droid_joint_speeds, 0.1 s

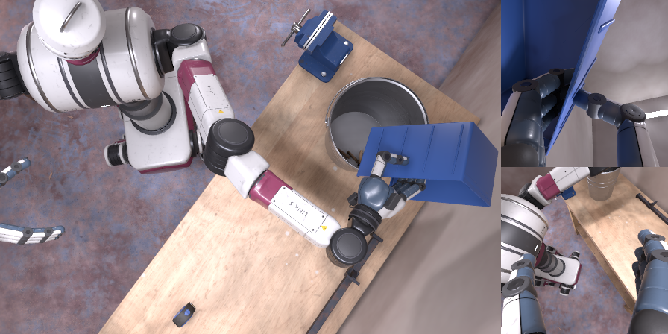R joints 145 33 74 73 -7 -90 36, 420 -65 1461, -24 73 -64, 95 30 -1, 126, tips 0 -75 145, 23 74 147, 0 74 147, -23 74 147. L joints 122 6 -71 40 -27 -92 -29, 442 669 1409, -70 70 -15, -70 -62 35, 0, tips 0 -5 128, 23 -12 141, 0 -18 143, -23 -25 145. Torso joints 238. Camera 508 328 2251, -11 2 -99, 16 99 1

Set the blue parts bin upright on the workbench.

[0.00, 0.00, 0.00, 0.00, 0.00, 0.00, 0.00, 0.00, 0.000, 0.000, 0.000, 0.000, 0.000, 0.000, 0.000, 0.000, 0.000, 0.000, 0.000, 0.000, 0.30, 0.01, 0.23, -0.11, 0.24, 0.00, -0.23, 1.00, 0.000, 0.000, 0.000, 0.000, 0.000, 0.000, 0.000, 0.000, 0.000, 0.000, 0.000, 0.000, 0.000]
